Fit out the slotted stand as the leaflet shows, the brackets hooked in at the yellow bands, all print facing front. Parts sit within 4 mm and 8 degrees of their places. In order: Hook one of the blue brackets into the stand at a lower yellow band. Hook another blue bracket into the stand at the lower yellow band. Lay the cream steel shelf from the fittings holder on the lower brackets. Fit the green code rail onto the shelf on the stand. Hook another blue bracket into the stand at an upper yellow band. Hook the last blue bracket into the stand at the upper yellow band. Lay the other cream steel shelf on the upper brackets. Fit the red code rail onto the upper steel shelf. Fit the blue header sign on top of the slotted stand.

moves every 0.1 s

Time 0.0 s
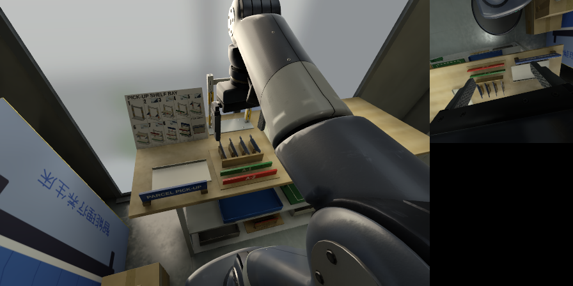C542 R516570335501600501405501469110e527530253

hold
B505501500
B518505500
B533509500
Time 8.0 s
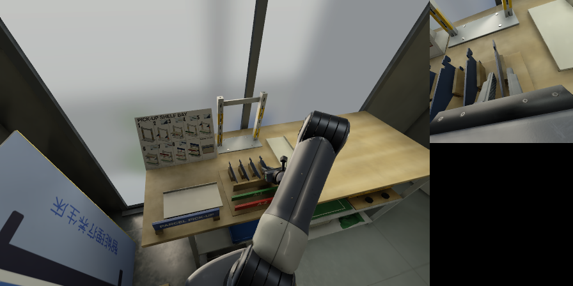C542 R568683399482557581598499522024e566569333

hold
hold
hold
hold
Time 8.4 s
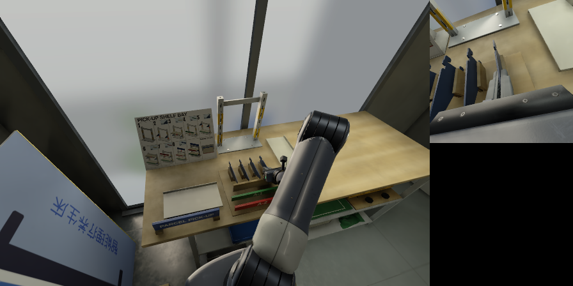C542 R568683399482557580598499522003e566569333

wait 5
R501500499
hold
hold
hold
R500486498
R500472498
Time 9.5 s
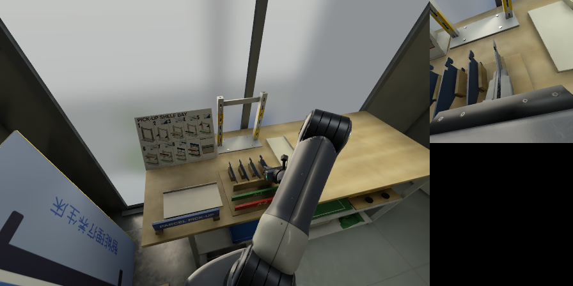C542 R569680399482557580598499522003e565567331

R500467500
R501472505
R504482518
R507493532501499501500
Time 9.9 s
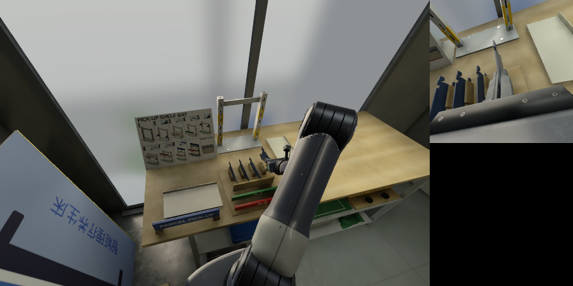C542 R570670405482557580597500522003e562559327

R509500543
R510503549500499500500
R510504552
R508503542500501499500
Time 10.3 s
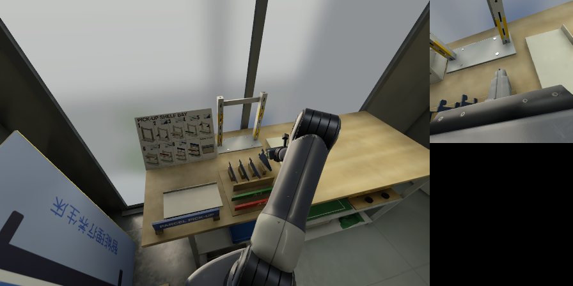C542 R575671426481557580597500524000e562568334

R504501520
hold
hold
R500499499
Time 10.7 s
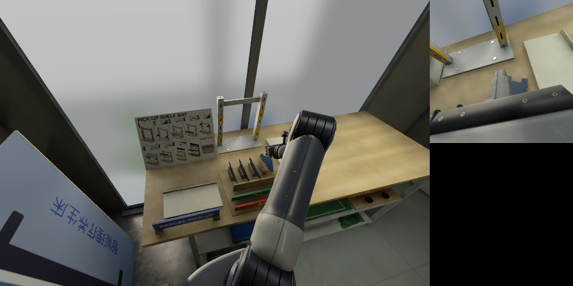C542 R575672429482557580597499523000e562571337

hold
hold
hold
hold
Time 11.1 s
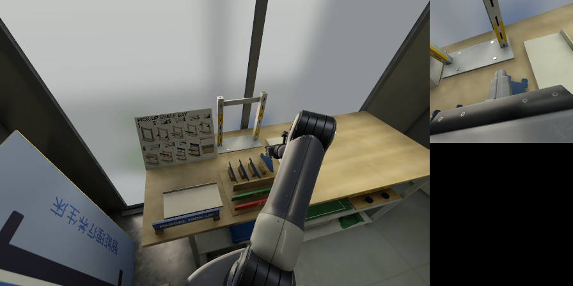C542 R575672429482557580597499523000e562571337

R499501500501491494540
R498503501502482488540
R499504502503476484540
R499504502504473481540
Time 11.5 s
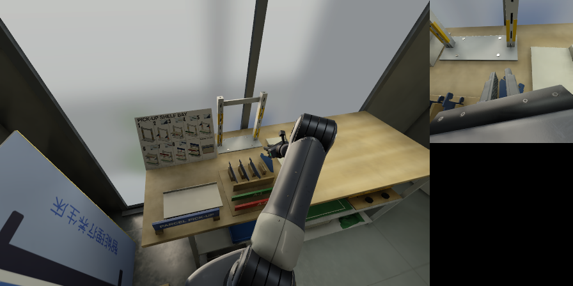C542 R575673430471559575585480549022e564574337

R499505501504471480540
R498505501504471480540
R499506501504472481540
R499506500504471480540
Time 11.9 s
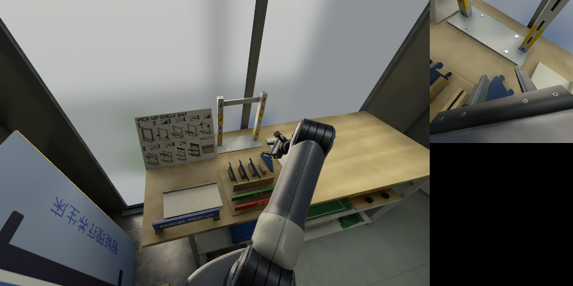C542 R575676430459566563546456577058e566579339

R500506500503471480533
R500506500502471481500
R501506500502471481500
R502506500502472481500
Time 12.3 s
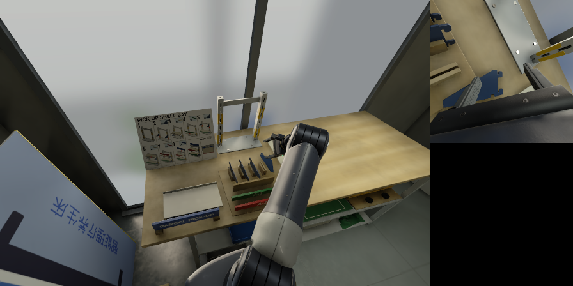C542 R575679431457578546494447585086e566585342

R502506500501471480500
R503506500501471480500
R503506500500471481500
R504506500500472481500
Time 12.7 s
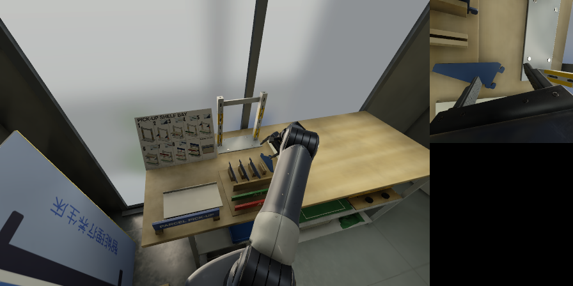C542 R577682431465590528444456571086e564591346

R505506501499471481500
R505505501498471481500
R505505501498471481500
R505504502498472481500
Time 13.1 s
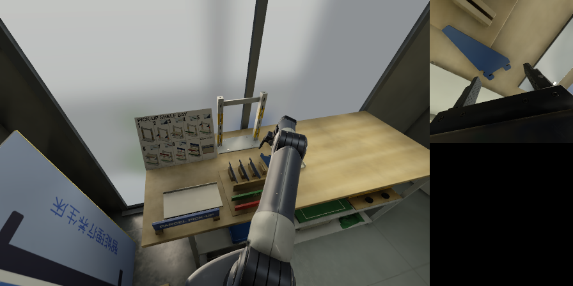C542 R580685432484598513410480538086e559598350

R505504501497478485500
R504502500497484490500
R502501500499492495500
R500499500500498498500
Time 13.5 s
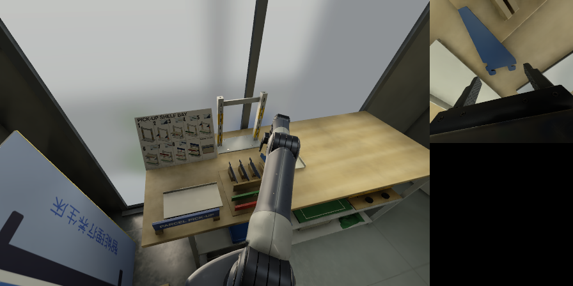C542 R581686433495600508402493519086e556601352

hold
hold
R500509498
R499519498
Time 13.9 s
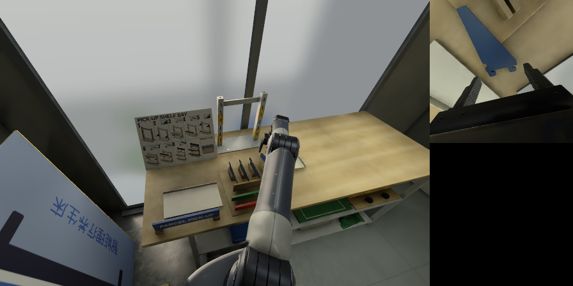C542 R581689432495600508402493520086e556602353

R499522499500501500500
R499518501
R499514500
R499508499
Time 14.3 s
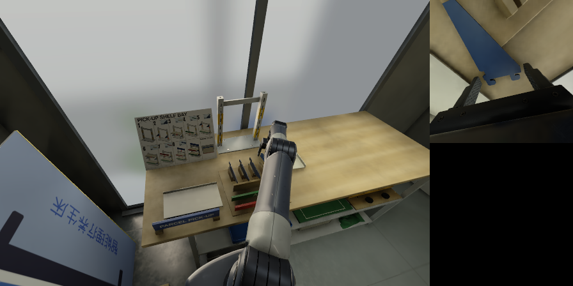C542 R580697433495600508402494520086e556608354

R499503499
hold
hold
R499501499501500501460
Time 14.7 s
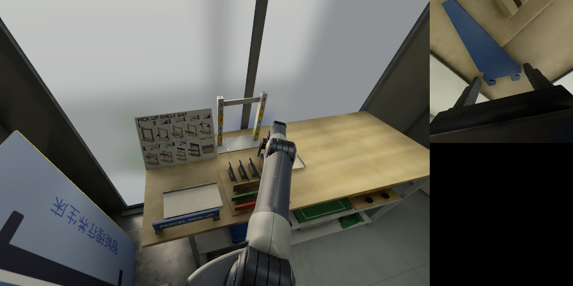C542 R581697433496600508402494520086e556609354

R499501499501500501460
R499501499500500501460
R498501499500500501460
R499501499500500501490
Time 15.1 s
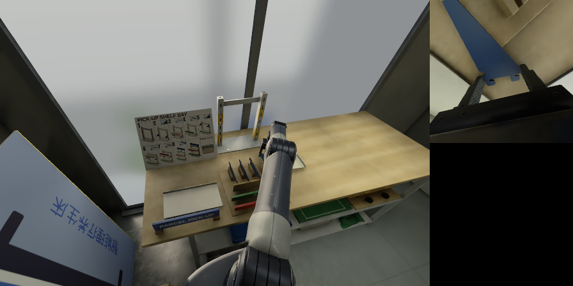C542 R581697433495600508402494520073e556608354

R499501499500500501490
R499501499500500500490
hold
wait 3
R499493499
